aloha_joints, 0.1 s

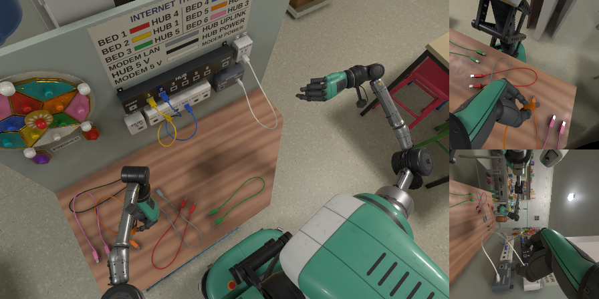R joints 39 75 -5 93 -33 75 68, 511 -315 323, 67 53 -52, -39 85 37, 17, tips 15 25 124, 15 70 125, 6 43 74, -10 40 66, -21 39 59. L joints 105 53 -99 89 -83 113 96, 457 353 115, -5 69 -72, 66 56 50, 1, tips 16 -35 124, 16 -57 126, 7 -46 62, -10 -43 56, -22 -42 51. Torso joints 191. Base. Camera 237 261 1099, 28 -29 -92, -55 -83 9
[1.834, 0.922, -1.735, 1.550, -1.440, 1.965, 1.672, 0.01, 0.016, -0.035, 0.124, 0.016, -0.057, 0.126, 0.007, -0.046, 0.062, -0.010, -0.043, 0.056, -0.022, -0.042, 0.051, 0.685, 1.305, -0.082, 1.623, -0.582, 1.308, 1.178, 0.18, 0.015, 0.025, 0.124, 0.015, 0.070, 0.125, 0.006, 0.043, 0.074, -0.010, 0.040, 0.066, -0.021, 0.039, 0.059, 0.191, 0.000, 0.000, 0.000]

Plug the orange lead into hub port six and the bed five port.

[1.889, 0.971, -1.748, 1.739, -1.564, 1.958, 1.585, 0.00, 0.017, -0.048, 0.120, 0.018, -0.043, 0.121, 0.007, -0.045, 0.063, -0.010, -0.042, 0.056, -0.022, -0.041, 0.051, 0.685, 1.307, -0.080, 1.625, -0.580, 1.307, 1.181, 0.17, 0.015, 0.024, 0.124, 0.015, 0.070, 0.125, 0.006, 0.043, 0.074, -0.010, 0.040, 0.066, -0.021, 0.039, 0.059, 0.190, 0.000, 0.000, 0.000]
